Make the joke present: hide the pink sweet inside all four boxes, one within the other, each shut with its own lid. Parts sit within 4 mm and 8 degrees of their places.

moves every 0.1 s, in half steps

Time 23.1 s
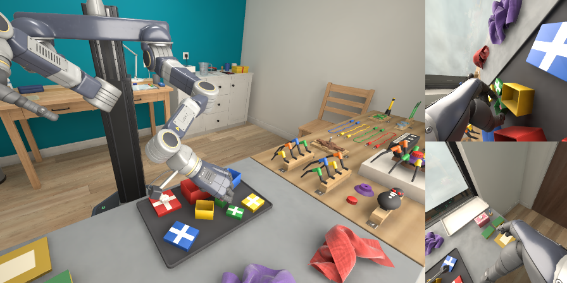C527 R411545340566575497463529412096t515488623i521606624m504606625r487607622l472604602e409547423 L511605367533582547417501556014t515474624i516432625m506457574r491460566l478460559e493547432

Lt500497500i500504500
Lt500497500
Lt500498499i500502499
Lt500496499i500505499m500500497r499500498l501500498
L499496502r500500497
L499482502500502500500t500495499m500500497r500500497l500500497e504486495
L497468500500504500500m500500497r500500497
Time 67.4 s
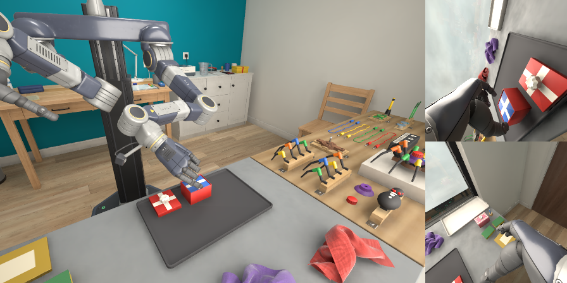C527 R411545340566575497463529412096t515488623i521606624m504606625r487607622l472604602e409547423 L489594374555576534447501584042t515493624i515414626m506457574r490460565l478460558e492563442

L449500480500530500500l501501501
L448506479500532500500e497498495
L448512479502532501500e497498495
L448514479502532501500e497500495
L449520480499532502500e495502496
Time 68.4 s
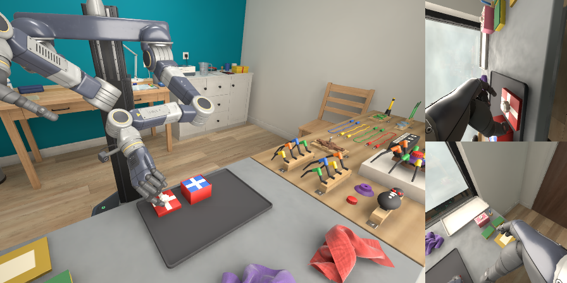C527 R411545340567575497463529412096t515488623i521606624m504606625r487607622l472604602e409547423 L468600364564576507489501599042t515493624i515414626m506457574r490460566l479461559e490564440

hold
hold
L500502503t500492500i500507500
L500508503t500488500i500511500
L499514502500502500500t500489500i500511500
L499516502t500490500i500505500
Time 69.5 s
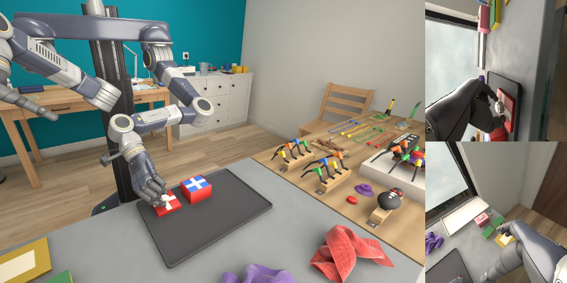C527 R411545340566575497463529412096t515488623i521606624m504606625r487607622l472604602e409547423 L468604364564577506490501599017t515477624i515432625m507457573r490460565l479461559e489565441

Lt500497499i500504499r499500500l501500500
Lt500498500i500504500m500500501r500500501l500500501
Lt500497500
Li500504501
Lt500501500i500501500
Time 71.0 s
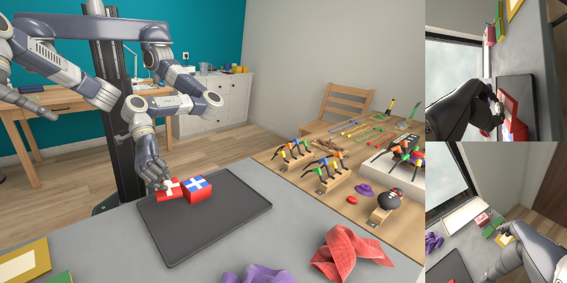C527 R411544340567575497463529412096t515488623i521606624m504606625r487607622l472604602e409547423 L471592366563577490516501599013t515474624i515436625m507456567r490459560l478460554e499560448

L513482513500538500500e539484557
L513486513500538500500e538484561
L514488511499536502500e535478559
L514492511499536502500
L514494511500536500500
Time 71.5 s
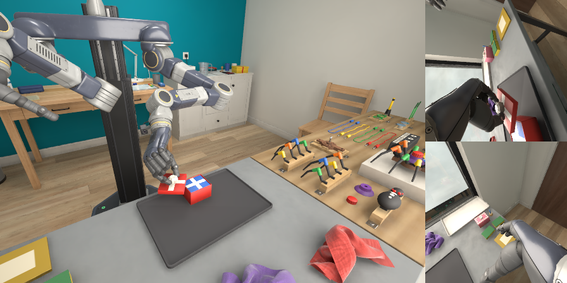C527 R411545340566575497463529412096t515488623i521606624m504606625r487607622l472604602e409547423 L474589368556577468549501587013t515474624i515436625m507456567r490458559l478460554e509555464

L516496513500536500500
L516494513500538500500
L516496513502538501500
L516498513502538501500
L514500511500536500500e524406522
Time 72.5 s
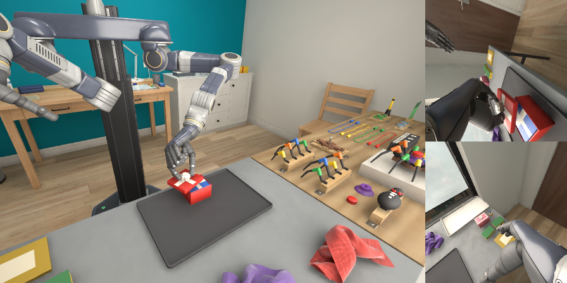C527 R411545340566575497463529412096t515488623i521606624m504606625r487607622l472604602e409547423 L483589372528577442590500543012t515474624i515436625m507456567r490458559l478460554e519527481

L517504514500536503500e486594530
L521504515500538500500
L525506517500538500500
L523508516500530500500
L521508515500520500500
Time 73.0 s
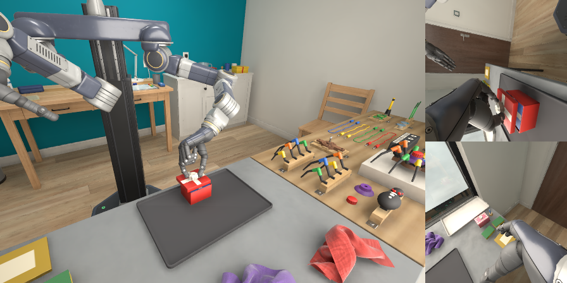C527 R411545340566575497463529412096t515488623i521606624m504606625r487607622l472604602e409547423 L489591376508577437599501514012t515474624i515436625m507456567r490458559l478460554e515544485

L515504510498510499500
L505500504
L499500502501500498500
hold
hold
L496500502
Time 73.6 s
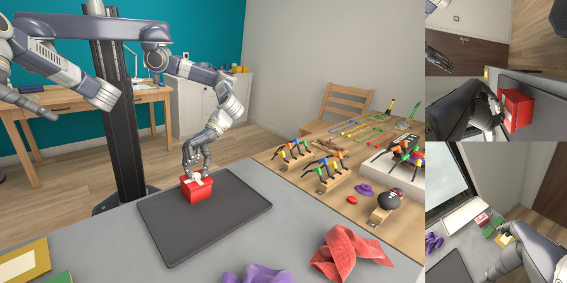C527 R411545340566575497463529412096t515488623i521606624m504606625r487607622l472604602e409547423 L491592377506577436599501511012t515474624i515436625m507456567r490458559l478460554e515546485

L494500501500496497500
L496502502
L496502502
L499504502
L499504502
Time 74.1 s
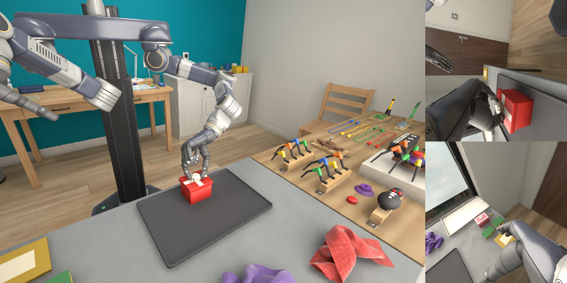C527 R411545340566575497463529412096t515488623i521606624m504606625r487607622l472604602e409547423 L490592377508577436599500513012t515474624i515436625m507456567r490458559l478460554e515546486

L497506500
L497508500e500502497
L497508500e500502497
L499506502e500502497
L497504503e500502497
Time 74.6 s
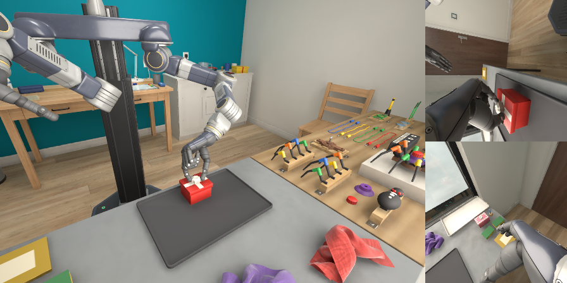C527 R411545340566575497463529412096t515488623i521606624m504606625r487607622l472604602e409547423 L491595377508577436599500513012t515474624i515436625m507456567r490458559l478460554e515546486

hold
hold
L497498500t500495499
Lt500498500i501502500
Lt500501500i500499500
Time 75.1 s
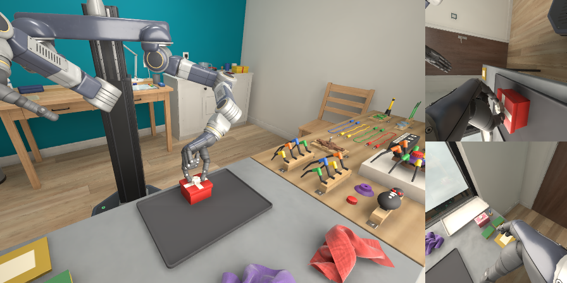C527 R411545340566575497463529412096t515488623i521606624m504606625r487607622l472604602e409547423 L490595377508577436599500513014t515475624i515435626m507456567r490458559l478460554e515547486

Lt500502500i500498500
Lt500503500i499497500
Lt500504500i500496500
Lt500503500i500494500m500500502r500500502l500500502
Lt500501500m500500505r500500503l500501503
Lm500500506r500500503l501502503
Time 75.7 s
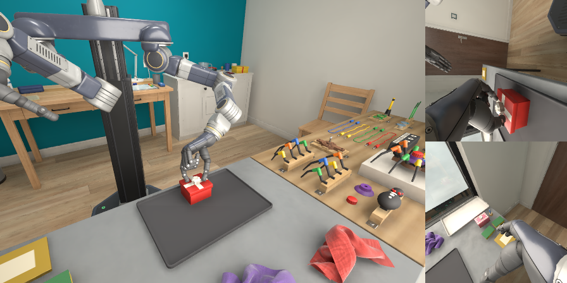C527 R411545340566575497463529412096t515488623i521606624m504606625r487607622l472604602e409547423 L490595377508577436599500513021t515479624i515428626m507457570r490459562l478460556e515547486

Ll501501503
Lr500500502
L499484502m500500502
L499466502r500500502l500500501
L493440512r500501501l500500501e510466510
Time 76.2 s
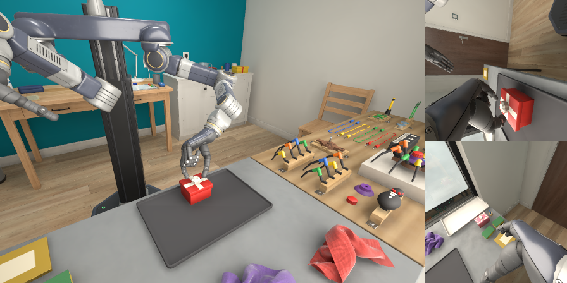C527 R411545340566575497463529412096t515488623i521606624m504606625r487607622l472604602e409547423 L490590377508577436599500513021t515478624i515427626m507457574r490459565l479461559e515545486

L486416524r500501501e511454524
L479414542r500501501e507454539
L472430557e501462550
L474452551e498472544
L480470538
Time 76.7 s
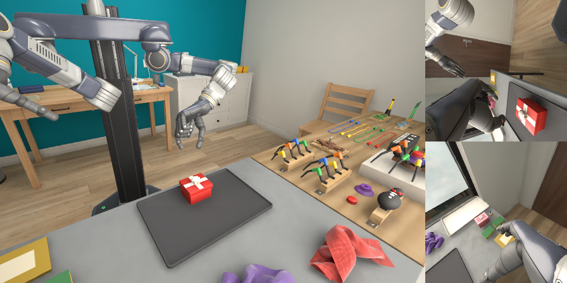C527 R411544340566575497463529412096t515488623i521606624m504606625r487607622l472604602e409547423 L485572389508577436599500513021t515478624i515427626m507457574r490460566l479461559e516534497

L489486520
L495496509
hold
L497498500
hold
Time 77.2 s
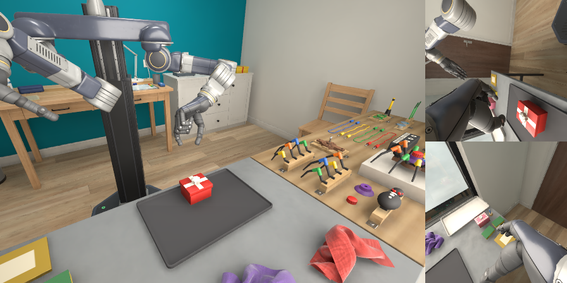C527 R411545340566575497463529412096t515488623i521606624m504606625r487607622l472604602e409547423 L484571391508577436599500513021t515478624i515427626m507457574r490460566l479461559e516533499

hold
hold
hold
hold
hold
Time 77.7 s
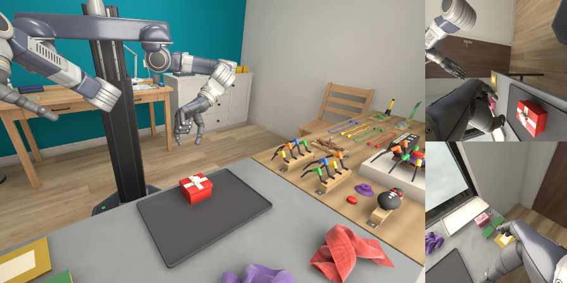C527 R411545340566575497463529412096t515488623i521606624m504606625r487607622l472604602e409547423 L484571391508577436599500513021t515478624i515427626m507457574r490460566l479461559e516533499

done
